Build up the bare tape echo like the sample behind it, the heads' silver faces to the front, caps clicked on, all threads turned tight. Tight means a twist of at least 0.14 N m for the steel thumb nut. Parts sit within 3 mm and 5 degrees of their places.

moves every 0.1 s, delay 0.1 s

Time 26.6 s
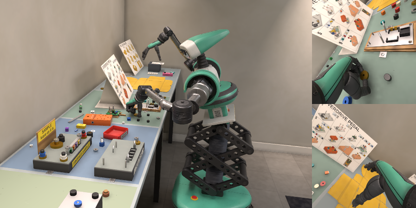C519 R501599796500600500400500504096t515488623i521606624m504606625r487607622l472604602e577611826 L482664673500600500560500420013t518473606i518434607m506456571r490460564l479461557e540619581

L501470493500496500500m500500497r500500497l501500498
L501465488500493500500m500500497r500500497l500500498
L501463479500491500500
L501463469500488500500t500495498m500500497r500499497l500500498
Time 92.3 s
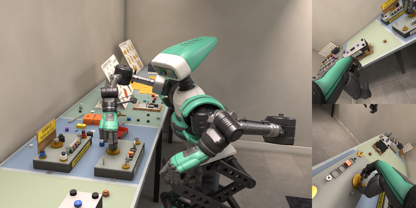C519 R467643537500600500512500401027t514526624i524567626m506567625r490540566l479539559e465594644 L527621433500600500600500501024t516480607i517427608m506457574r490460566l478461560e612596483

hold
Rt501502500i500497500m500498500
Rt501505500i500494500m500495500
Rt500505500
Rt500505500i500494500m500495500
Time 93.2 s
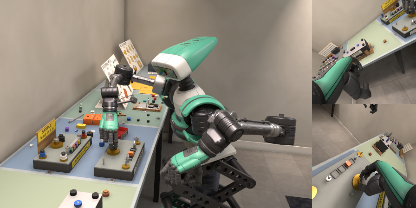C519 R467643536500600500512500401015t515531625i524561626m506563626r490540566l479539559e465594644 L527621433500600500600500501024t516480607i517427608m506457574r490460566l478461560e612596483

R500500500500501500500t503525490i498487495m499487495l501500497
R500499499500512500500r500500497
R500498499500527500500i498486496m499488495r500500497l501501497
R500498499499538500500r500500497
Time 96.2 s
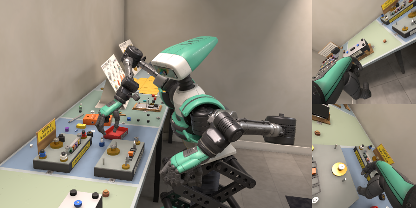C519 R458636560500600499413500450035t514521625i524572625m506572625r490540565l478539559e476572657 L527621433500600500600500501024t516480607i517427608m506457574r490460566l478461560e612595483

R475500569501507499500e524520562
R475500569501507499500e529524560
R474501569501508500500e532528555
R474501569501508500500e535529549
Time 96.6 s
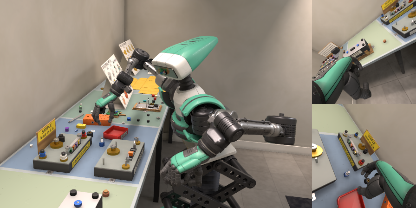C519 R449636587500600499409500459035t514521625i524572625m506572625r490541566l479539559e486580683 L527621433500600500600500501024t516480607i517427608m506457574r490460566l478461560e612595483

R474500569501508500500
R474499569501508500500
R474501569501508500500
R474500569500508500500
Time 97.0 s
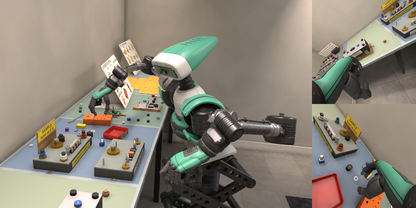C519 R439636615500600500405500469035t514521625i524572625m506572625r490541566l479539559e500593700 L527621433500600500600500501024t516480607i517427608m506457574r490460566l478461560e612595483

R474500569500507500500
R475501569501507500500
R475502568501507500500
R475506565501506500500
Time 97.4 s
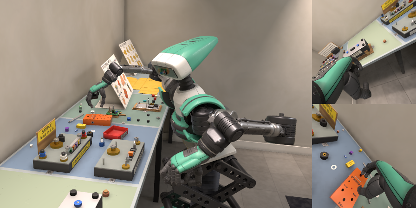C519 R429636643500600499402500479035t514521625i524572625m506572625r490541566l479539559e513604707 L527621433500600500600500501024t516480607i517427608m506457574r490460566l478461560e612595483

R477511559501505500500
R481518550501504501500
R487522538500504501500
R492523523
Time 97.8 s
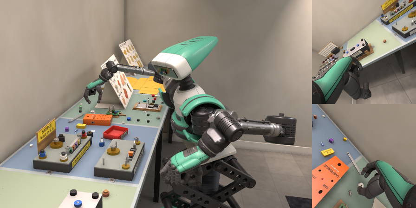C519 R421640667500600500401500486035t514521625i524572625m506572625r490541566l479539559e519609709 L527621433500600500600500501024t516480607i517427608m506457574r490460566l478461560e612595483

R496519512
R498512504
R499507501e500503499
Re499503499
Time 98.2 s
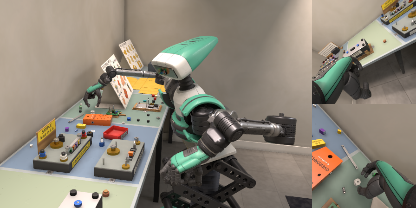C519 R418648673500600499401500488035t514521625i524572625m506572625r490541566l479539559e521610710 L527621433500600500600500501024t516480607i517427608m506457574r490460566l478461560e612595483

hold
hold
hold
hold
hold
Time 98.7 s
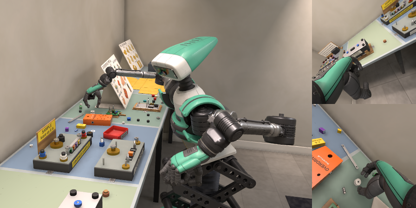C519 R418649673500600500401500488035t514521625i524572625m506572625r490541566l479539559e520611710 L527621433500600500600500501024t516480607i517427608m506457574r490460566l478461560e612596483

hold
R500505501
R499511501
R499517502
R499518501
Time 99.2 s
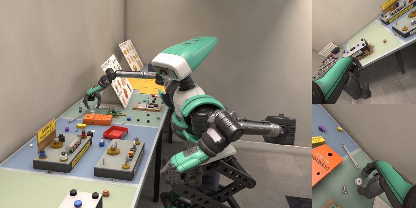C519 R418652674500600499401500488035t514521625i524572625m506572625r490541566l479539559e521611710 L527621433500600500600500501024t516480607i517427608m506457574r490460566l478461560e612596483

R500517501
R500513500
R500507500
hold
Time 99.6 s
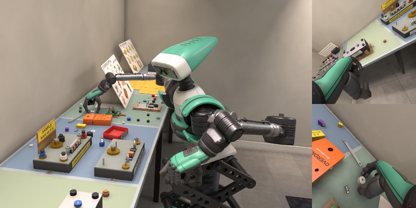C519 R418658674500600499401500488035t514521625i524572625m506572625r490541566l479539559e521612710 L527621433500600500600500501024t516480607i517427608m506457574r490460566l478461560e612596483

hold
Rt501506500i500496500m500495500
hold
Ri500496500m500495500
R500501500t500506500i500496500m500495500
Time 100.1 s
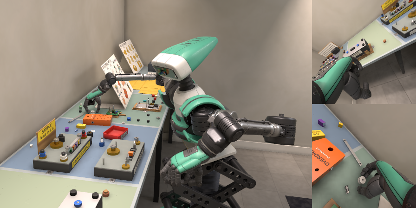C519 R418658674500600499401500488030t515524625i524569625m506568625r490541566l479539559e521612710 L527621433500600500600500501024t516480607i517427608m506457574r490460566l478461560e612596483

Rt500506500i500496500m500495500
Ri500496500m500495500
Rt500507499i500495500m500495500
Rt500507499i500495500m500495500
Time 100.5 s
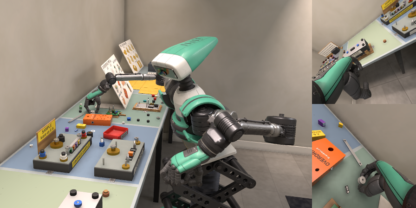C519 R418658674500600499401500488021t515528625i524564625m506562625r490541566l479539559e521612710 L527621433500600500600500501024t516480607i517427608m506457574r490460566l478461560e612596483

Rt500507499i500495500m500495500
R500501500t500501500i499500500m500495500
Rt501504499i499498499m500499499
Rt501509497i499496498m500497498r500500499l500500499
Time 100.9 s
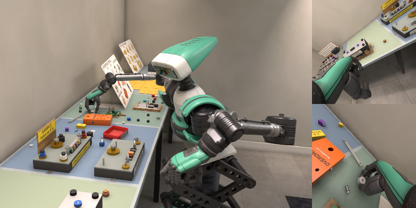C519 R418658674500600499401500488014t515531625i524561626m506558626r490541566l479539559e521612710 L527621433500600500600500501024t516480607i517427608m506457574r490460566l478461560e612596483

Rt502515495i499493498m500496497r500500497l500500497
Rt502516495i499493498m500494497
R500495500t501514496r500500497
R500486499r500500497l501501498
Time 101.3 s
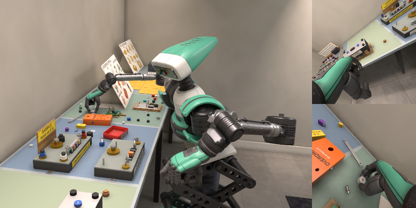C519 R418658674500600499401500488011t515533624i524561625m507558625r490540563l479539557e521612710 L527621433500600500600500501024t516480607i517427608m506457574r490460566l478461560e612596483

R501475496500499500500t501511497i499494498m499495498l501501498
R503469491500498500500t501508498i499495499r500500497l501501498
R507465483500497500500r500501497l500500498
R511463474500496500500t501509498m500496498l500500498
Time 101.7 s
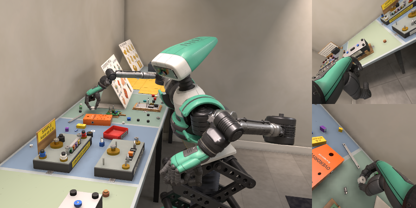C519 R418650672500600499401500487011t515533624i524561625m506558625r490540560l479540554e520611710 L527621433500600500600500501024t516480607i517427608m506457574r490460566l478461560e612596483

R515465462500494500500r500501497l500500498
R519469451500493500500
R523477443500492500500r500501498l500501499
R526484438500492499500t501511497i499494498m500495498l500501499
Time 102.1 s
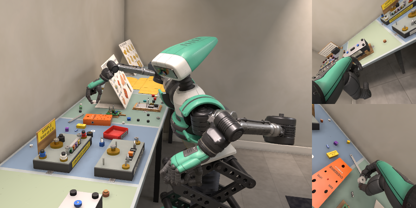C519 R424636658500600500402499480012t515533624i524561626m506558625r490541557l479540552e517608709 L527621433500600500600500501024t516480607i517427608m506457574r490460566l478461560e612596483

R527490435500492499500t501512496i499493497r500501499
R527494433500491500500t501513496m499494497l500501499e476481488
R527497433500490500500e475477486
R528498433499490500500i499493498e471474481
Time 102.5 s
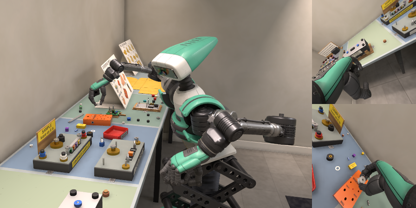C519 R434632632500600500405500469011t515533624i524561625m507558625r490542556l478541551e509602706 L527621433500600500600500501024t516480607i517427608m506457574r490460566l478461560e612595483

R528500433499490499500e468473476
R528499432499489500500
R528499433499489500500
R528499433499489500500
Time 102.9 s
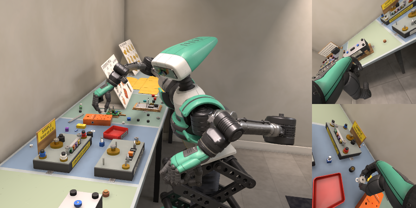C519 R444631605500600500410500456011t514533624i524561625m506557625r490542556l478542551e496591697 L527621433500600500600500501024t516480607i517427608m506457574r490460566l478461560e612596483

R527499433499490500500e467472452
R527499432500490500500
R528499432500490500500
R528499432499490500500e477482439
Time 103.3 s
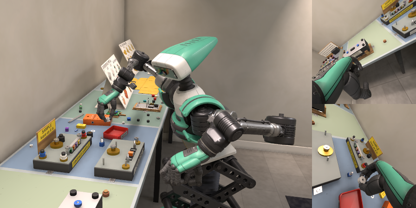C519 R455631578500600501418500443011t514533624i524561625m506557625r490542556l478542551e482580678 L527621433500600500600500501024t516480607i517427608m506457574r490460566l478461560e612596483

R527499433499490500500e483484438
R527499433499491500500e488487435
R528499432499491500500e491493435
R527498432499491500500e497495435
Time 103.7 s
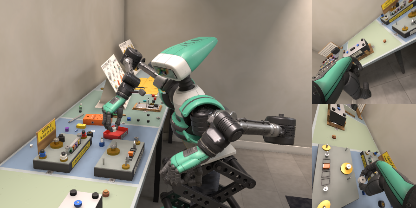C519 R466631551500600501426501433011t514533624i524561625m506557625r490542556l478542551e474574653 L527621433500600500600500501024t516480607i517427608m506457574r490460566l478461560e612596483

R526498434499492500500e503497436
R525500436499493500500e507501438
R523502442499494501500
R519505451498496501500e506514454
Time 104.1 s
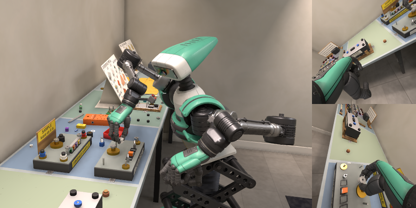C519 R477632525501600501434501425011t514533624i524561625m506557625r490542556l478542551e474573627 L527621433500600500600500501024t516480607i517427608m506457574r490460566l478461560e612596483

R514508463498497501500e502520466
R508511477e499520478
R503511488e497518487
R500508496t501508498i499494499m500496499r499501500e496514494
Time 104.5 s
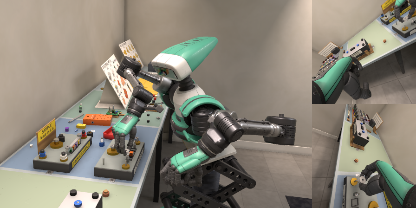C519 R483635509500600500438500422011t514533624i524561625m506557625r490542556l478542551e475579611 L527622433500600500600500501024t516480607i517427608m506457574r490460566l478461560e612596483

R500504499e496510499
Ri499494498
Rm500496498
hold
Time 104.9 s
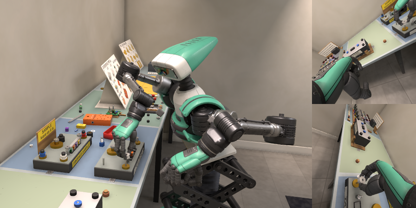C519 R483637507500600500438500422011t514533624i524560626m506557625r489543556l478542551e474583610 L527622433500600500600500501024t516480607i517427608m506457574r490460566l478461560e612596483

hold
hold
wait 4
R499502501500500501500
R499503501500500502500
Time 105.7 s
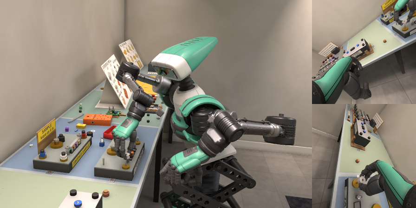C519 R483637507500600499438499422011t514533624i524560625m506557625r489543556l478542551e474583610 L527621433500600500600500501024t516480607i517427608m506457574r490460566l478461560e612596483

R500505501500500503500
R500504501499500504500e498504499
R500504501e497509499
R500504501500500501500e496512499
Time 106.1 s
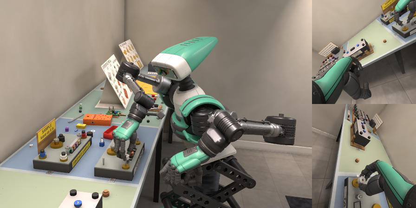C519 R483639508496600499438497422011t514533624i524560625m506557625r489543556l478542551e474583610 L527621433500600500600500501024t516480607i517427608m506457574r490460566l478461560e612596483

R500503500
R500503500
R500505500
R500504500
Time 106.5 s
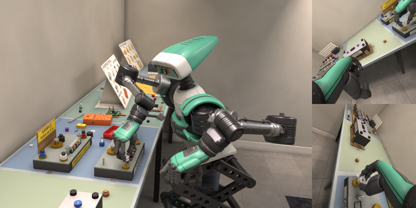C519 R483640508495600499438496422011t514533624i524560625m506557625r489543556l478542551e473587609 L527621433500600500600500501024t516480607i517427608m506457574r490460566l478461560e612595483

hold
hold
R500500501
hold
hold
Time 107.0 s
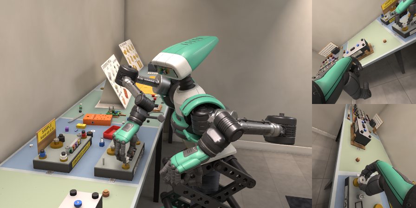C519 R483641508495600499438496422011t514533624i524560625m506557625r489543556l478542551e473587609 L527621433500600500600500501024t516480607i517427608m506457574r490460566l478461560e612595483

R500504500
R501509500
R501512500
R500511500e497511499
